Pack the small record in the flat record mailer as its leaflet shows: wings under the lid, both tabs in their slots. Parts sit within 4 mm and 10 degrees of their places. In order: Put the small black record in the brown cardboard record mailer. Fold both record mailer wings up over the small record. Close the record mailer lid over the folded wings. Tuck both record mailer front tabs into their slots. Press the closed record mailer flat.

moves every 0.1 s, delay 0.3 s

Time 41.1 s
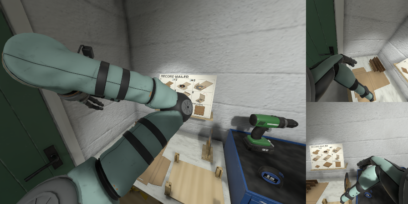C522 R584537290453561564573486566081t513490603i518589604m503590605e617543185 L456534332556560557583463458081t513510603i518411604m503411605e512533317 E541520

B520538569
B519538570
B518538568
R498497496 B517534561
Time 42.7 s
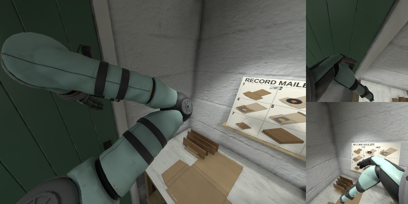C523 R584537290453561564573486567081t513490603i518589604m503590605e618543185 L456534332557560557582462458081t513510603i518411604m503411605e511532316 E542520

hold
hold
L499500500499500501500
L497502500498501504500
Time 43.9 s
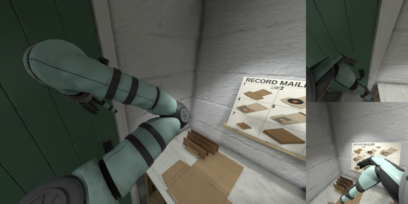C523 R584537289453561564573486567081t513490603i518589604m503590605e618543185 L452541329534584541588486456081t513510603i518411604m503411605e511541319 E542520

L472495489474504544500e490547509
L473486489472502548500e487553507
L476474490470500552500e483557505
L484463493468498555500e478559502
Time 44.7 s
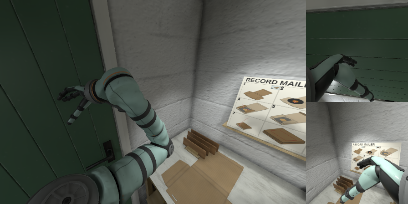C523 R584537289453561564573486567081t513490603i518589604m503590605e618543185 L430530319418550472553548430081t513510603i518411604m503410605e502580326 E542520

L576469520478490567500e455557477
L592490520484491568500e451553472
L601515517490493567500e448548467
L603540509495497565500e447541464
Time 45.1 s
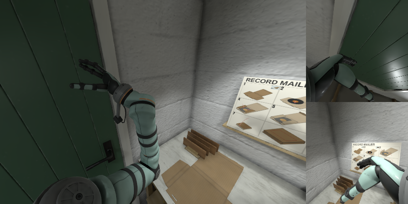C523 R584537289453561564573486567081t513490603i518589604m503590605e618543185 L450506324424450460515547413081t513510603i518411604m503410605e488605321 E542520

L598563497500503562500e445534460
L585582482506508557500e445527458
L570591465512510552500e448519459
L555591448521510546500e454511466
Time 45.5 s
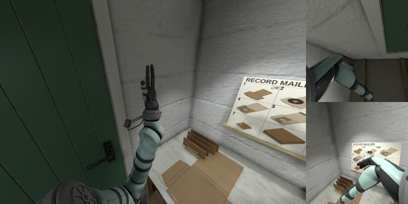C523 R584537289453561564573486567081t513490603i518589604m503590605e618543185 L497515330505406466480532408081t513510603i518411604m503410605e467626307 E542520

L545588435532508541500e464505476
L537585429544507536500e475501487
L530585432555507532500e486498497
L522587442564508527500e494497506
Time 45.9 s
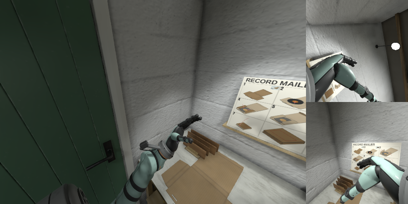C523 R584537290453561564573486567081t513490603i518589604m503590605e618543185 L529555311558442444447525419081t513510603i518411604m503410605e448636288 E542520

L515587458569509523500e500497513
L507583476569511520500e505497517
L499575493565513518500e507497517
L492564506559515517500e507497516
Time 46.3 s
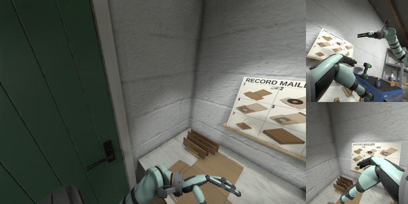C523 R584538290453561564573486567081t513490603i518589604m503590605e618543185 L541597282560530426424551459081t513510603i518411604m503410605e441636282 E542520

L488551514552515516500e507497514
L487539518545514515500e507498511
L487529519538513514500e507498509
L488520518531511512500e505498507
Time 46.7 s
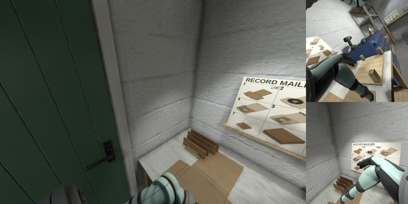C523 R584537290453561564573486567081t513490603i518589604m503590605e618543185 L539631282533592478410537523081t513510603i518411604m503410605e443636287 E542520

L490513515524509510500e504499505
L492508512517506508500e504499504
L495504507511503505500e502500502
L497500503505502502500e501500501
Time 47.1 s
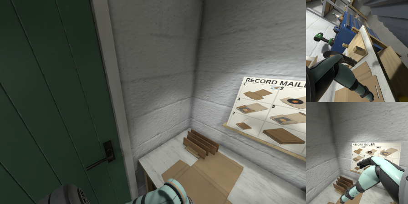C523 R584537290453561564573486567081t513490603i518589604m503590605e618543185 L534644292515595526414499550081t513510603i518411604m503410605e444635290 E542520

hold
hold
L500499499
hold
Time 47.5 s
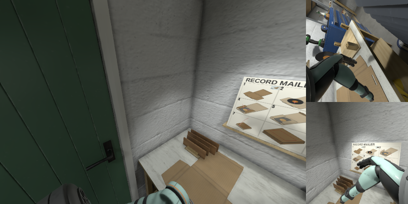C523 R584537290453561564573486567081t513490603i518589604m503590605e618543185 L532646295510592538417487554081t513510603i518411604m503410605e445635291 E542520

hold
R496500500500499501500
R491501501500496502500
R485503502499493504500e500500504
R478505503499490507500e500499504
R472506503499487510500e500499505
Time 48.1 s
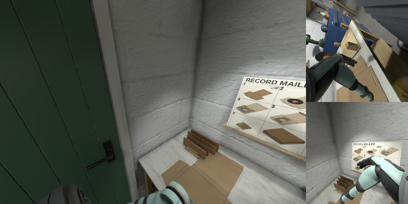C523 R583538290452560563572487568081t513490603i518589604m503590605e618544185 L532646295510592538417487554081t513510603i518411604m503410605e445635291 E542520

R467506503500485513500e500500507
R463504502500484517500e500499507
R461500501500483521500e501500507
R462496501501484525500e500501511
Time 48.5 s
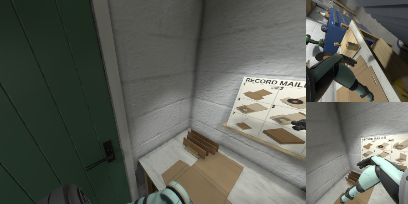C523 R572541291435554553561496579081t513490603i518589604m503590605e619544187 L532646295510592538417487554081t513510603i518411604m503410605e445635291 E542520

R466491502502487529500e500502512
R473487504502491533500e500501511
R483484509502495535500e499499513
R495485515501502537500e500499513
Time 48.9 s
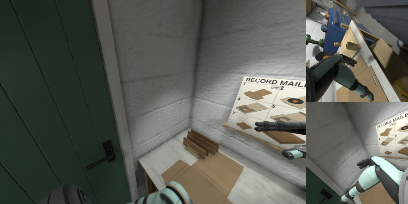C523 R555539291410527535539512591081t513490603i518589604m503590605e618543191 L532645295510592538417487554081t513510603i518411604m503410605e445634291 E542520

R510490521498509538500e500502513
R523499526496516537500e499500513
R537513530493524534500e498499514
R547528530489530530500e497497515
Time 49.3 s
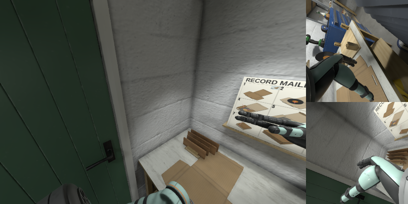C523 R550532296408476532525528593081t513490603i518589604m503590605e618543196 L532646295510592538417487554081t513510603i518411604m503410605e446635291 E542520

R554542524485535524500
R558557514481539518500
R558566502477540511500e496496515
R555571488473539504500e496495514
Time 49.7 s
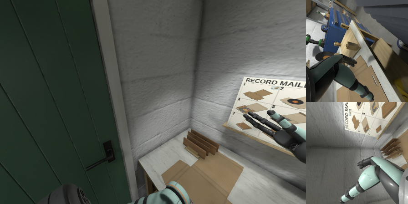C523 R569540311448445565538554575081t513490603i518589604m503590605e618543202 L532646295510592538417487554081t513510603i518411604m503410605e445635291 E542520

R551570474470538499500e495494515
R546565462467536494500e495493515
R539556453465531490500e496494512
R532544449465526489500
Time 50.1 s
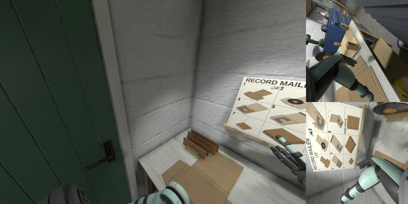C523 R597571310502471596559578522081t513489603i518589604m503590605e617542207 L532646295510592538417487554081t513510603i518411604m503410605e445635291 E542520

R526534449466523488500
R521525451467519487500
R516516456469514488500
R512509462472511490500e496497509
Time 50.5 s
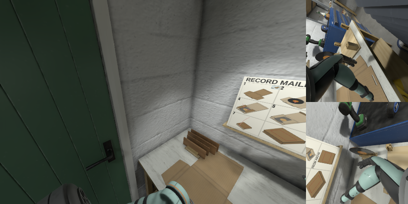C523 R615595289543516589566561457081t513489603i518589604m503590605e615539210 L532645295510592538417487554081t513510603i518411604m503410605e445635291 E542520

R509506468475509491500e497500509
R507503474480506493500e497499507
R505500481484504495500e498498504
R503500487489503496500e498500505
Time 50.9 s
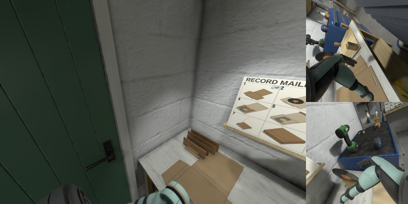C523 R622603270563542565562523425081t513489603i518589604m503590605e614538214 L532646295510592538417487554081t513510603i518411604m503410605e446635291 E542520

R501499492494502498500e498500504
R500498497497501499500e500500501
hold
hold
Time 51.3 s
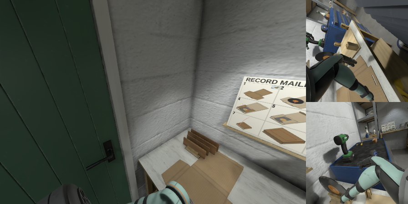C523 R625604262569550552559501420081t513489603i518589604m503590605e613537216 L532645295510592538417487554081t513510603i518411604m503410605e445635291 E542520

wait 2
R498498499
R498497499
hold
R499498499
hold
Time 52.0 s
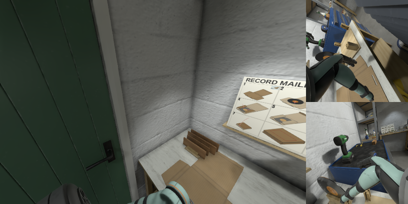C523 R625605262570550551559500419081t513489603i518589604m503590605e613537216 L532646295510592538417487554081t513510603i518411604m503410605e445635291 E542520

hold
E493505
E471521
E439544
E407567
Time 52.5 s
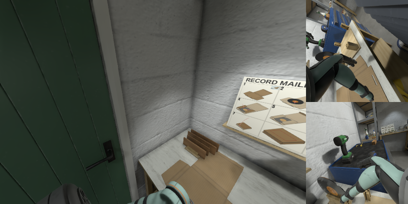C523 R625604262570550551559500419081t513489603i518589604m503590605e613537217 L532646295510592538417487554081t513510603i518411604m503410605e445635291 E541520

E388581
E386582
E402570
E434547
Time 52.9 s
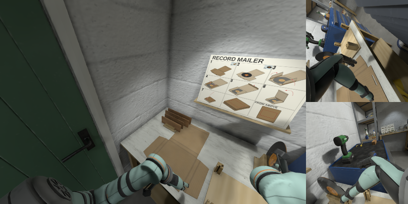C535 R610599296553550568579500439081t513489603i518589604m503590605e611532250 L512641303499592539405487529081t513510603i518411604m503410605e430630275 E525531

hold
hold
hold
hold
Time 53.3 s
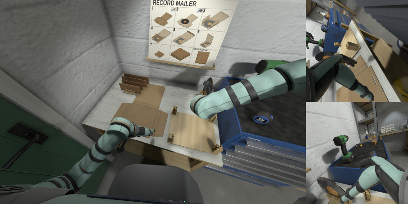C552 R574593337522550584597500474081t513489603i518589604m503590605e593526295 L481635305484592536401487489081t513510603i518411604m503410605e416623248 E503548

hold
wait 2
R499502499e492496503 L500502499e480493516
R499509499e480491506 L500508499e459485536
R499512500e474489507 L498512500e456482544
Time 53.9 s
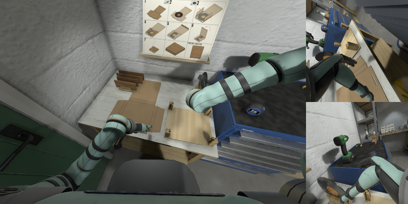C553 R571593340520550584597500477081t513489603i518589604m503590605e591525298 L479634305483592536402487487081t513510603i518411604m503410605e416623246 E501549

R499508500e472486505 L498510500e464479542
Re472483502 Le475476534
hold
hold
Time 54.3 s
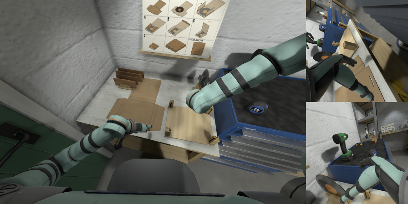C553 R571593338520550584597500477081t513489603i518589604m503590605e584518298 L479634303483592536402487487081t513510603i518411604m503410605e403614256 E501549

hold
L500499499
R500500502t500503501i500497501m500497500 L499502501
R503504513t500509501i500491501m500491500e512514502 L497512502
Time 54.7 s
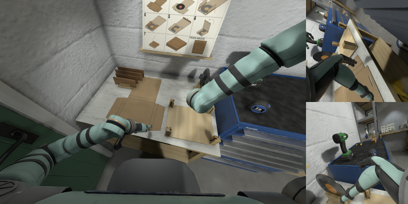C554 R571592338520550584597500477081t513489603i518589604m503590605e577512298 L479633303483592536402487487081t513510603i518411604m503410605e397607264 E501549

R506508523t500512501i500489501m500488500e523528503 L497521501
R508510527t500512500i500488500m500488500e524528502 L498521500
R509510528t500511500i500489500m500488500e513524503 L498516499
R508510527t500512500i500489500m500488500 L494508500
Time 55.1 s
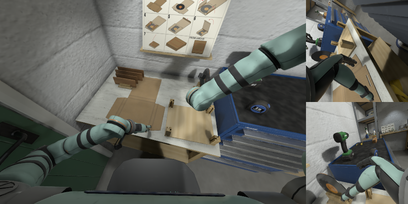C554 R572594342521550584597500476076t513495605i518583606m503584605e580515299 L478638304483592535402487487081t513510603i518411604m503410605e396607263 E501549

R507509527t500513500i500489500m500488500 L489501502
R506509527t500512500i500489500m500488500 L487499503
R506508525t500511500i500488500m500488500 L487499502
R505505517t500510500i500494500m500492500 L488498502
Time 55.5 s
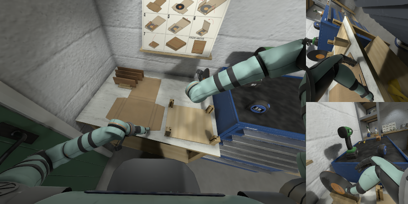C554 R575599355521550584597500476047t513509605i518569606m503569605e585525300 L476644304483592536402487487081t513510603i518411604m503410605e394608259 E501549

R502503508t500503500i500494500m500495500 L490498502
R502502504t500504500i500496500m500497500 L494499500
R501501504t500503499i500495499m500498499 L498499499
R501502505t501513496i500491497m500495498
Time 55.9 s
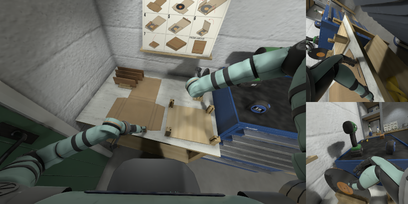C554 R578602364521550584597500476022t513522605i518557606m504556605e586531301 L471644305483592536402487487081t513510603i518411604m503410605e390605258 E501549

R502502504t500502500i500498500m500499500
Rt500506499i500496499m500498500
Rt499494502i500504501m500502501
R500499499t500496501
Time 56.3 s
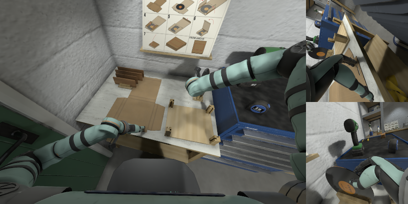C554 R578604367520550584597500477009t513529603i518550604m504553604e585533302 L470644306483592536402487487081t513510603i518411604m503410605e389604257 E501549

Ri500504501
hold
R500498499
L500498499
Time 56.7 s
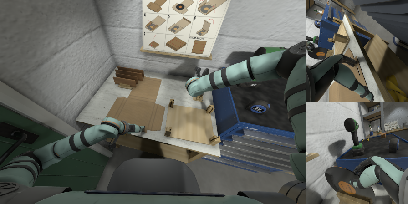C554 R579604367520550584597500477014t513526604i518552605m504554605e585533302 L470644306483592536402487487081t513510603i518411604m503410605e389604257 E501549

L500498498
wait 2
Rt500501500
Rt500505500i500495500m500495500
hold
Rt500505500i500495500m500495500
Rt500505500i500495500m500495500
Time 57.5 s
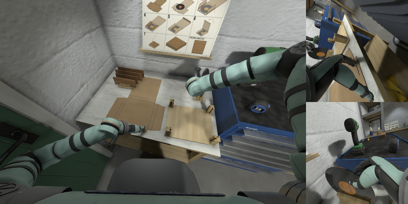C554 R579604367520550584597500477016t513525605i518553605m504554605e585533302 L470644305483592536402487487081t513510603i518411604m503410605e389604257 E501549

Rt500505500i500495500m500495500
Rt500505500i500494500m500495500
Rt500505500i500496500
Rt501514494i499490495m500495497
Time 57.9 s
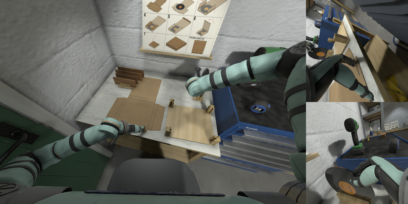C554 R579604367520550584597500477005t513531605i518548606m504548605e585533302 L470644305483592536402487487081t513510603i518411604m503410605e389604257 E501549

Rt503527485i498482489m501491494
Rt505535477i498476485m501488492
Rt505533478i498477486
Rt505533479m500488494
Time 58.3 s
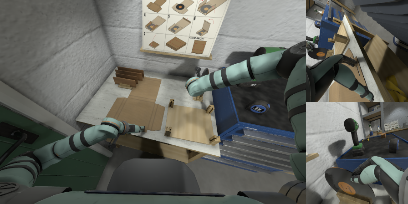C554 R579604367520550584597500477000t513534605i518545606m503545606e585533302 L470643305483592536402487487081t513510603i518411604m503410605e389604257 E501549

Ri498476486
Rm501488493
hold
Le502503498
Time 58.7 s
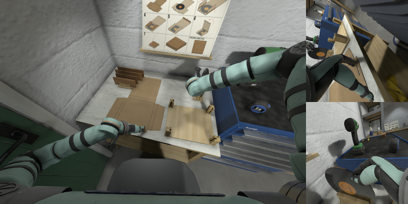C554 R579604367520550584597500477000t513536604i518544605m504545605e585533302 L470643305483592536402487487081t513510603i518411604m503410605e389604257 E501549

Le507510491
Le510514487
hold
hold
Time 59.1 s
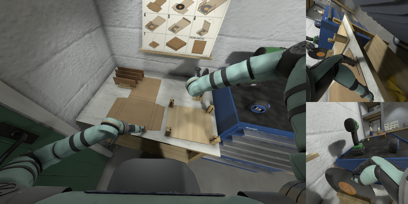C554 R579604367520550584597500477000t512535604i517544605m501544605e585533302 L470643305483592536402487487081t513510603i518411604m503410605e389604257 E501549

hold
L499480503
R499497498 L497464509500499498500
R498490494 L492471524499495493500e493488514
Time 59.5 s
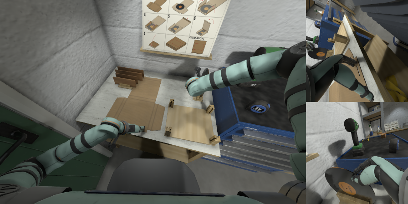C554 R579604367520550584597500477000t512535604i517544605m501544604e585533302 L470643305483592536402487487081t513510603i518411604m503410605e391608253 E501549

R497482489 L486484538498492489500e493490508
R496478486 L482490544498492488500e494490507
R496477484 L481491546498492488500e497492508
R496476480 L481491546498491488500
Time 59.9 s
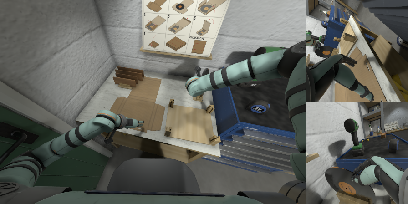C554 R578603366520550584597500477000t512535604i517544605m501544604e585532302 L468633311486593534402492484081t513510603i518411604m503410605e389604258 E501549

R495476476 L481492547498491487500
R494474474 L480491548499491488500
R500506508 L499500500500500499500
hold
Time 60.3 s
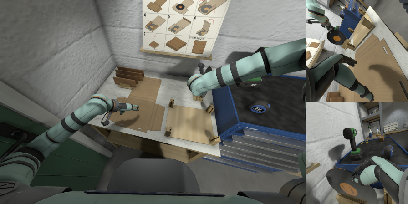C554 R577594359520550584597500477000t512535604i517544605m501544604e588524298 L461630331500596529405509471081t513510603i518411604m503410605e388600262 E501549

hold
hold
hold
Le505506499
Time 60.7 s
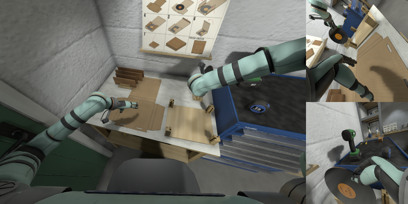C554 R577593359520550584597500477000t513535604i517544605m501544604e588524299 L460630332501596529405510471081t513510603i518411604m503410605e387600263 E501549

Le516519493
L500499499e525527490
Le529528489
Le532526490
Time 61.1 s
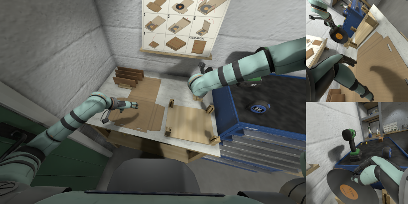C554 R576593358520550584597500477000t513535604i517544605m501544604e588523298 L460630332501596529405510471081t513510603i518411604m503410605e388601262 E501549

Le525518493
hold
hold
R498493493 L511505481501503505500
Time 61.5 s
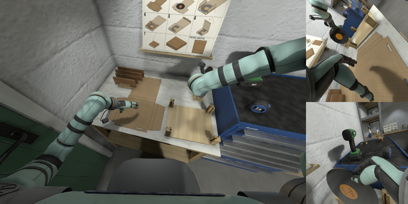C554 R577593358520550584597500477000t513535604i517544605m501544604e588523298 L461630332502596529405510471081t513510603i518411604m503410605e400612257 E501549

R497487486 L523511462502506510500e509509484
R497484484 L528512455503507511500e513512482
R497485484501500500500 L528511455503507511500e513511483
R496486485 L527512457502507511500e514510485
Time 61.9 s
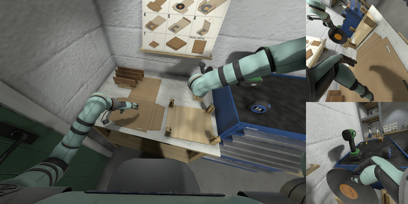C554 R576592357520550584597500477000t513535604i517544605m501544604e588522297 L463631328499596529404507473081t513510603i518411604m503410605e403615254 E501549

R496487487 L525513461502507510500e515509485
R498492492 L515514476
Rt504533479i498475485 L504514491
L500512498499501500500
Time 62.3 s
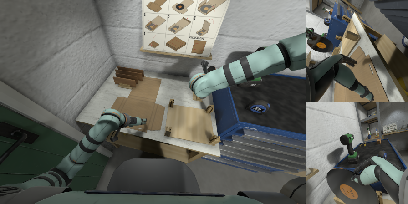C554 R574586351520550584597500477000t513535604i517544605m501544604e589517295 L474637310486593535402491483081t513510603i518411604m503410605e409620247 E501549

L499509500
L499504500
hold
hold
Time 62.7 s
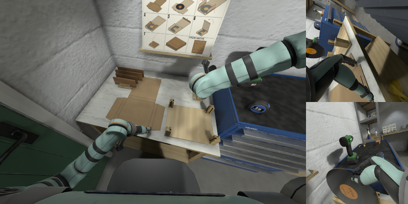C554 R574585349520550584597500477000t512535604i517544605m501544604e589515295 L478643304483592536402487487081t513510603i518411604m503410605e411622242 E501549

hold
L494500501
L488500502
R499497499 L485500503
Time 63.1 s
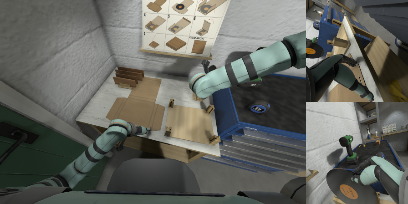C554 R574585349520550584597500477000t512535604i517544605m501544604e589515295 L478645304483592536402487487081t513510603i518411604m503410605e410622242 E501549

L484499504m501502501
L484499504
L486497504m501502501
L491482506500499500500
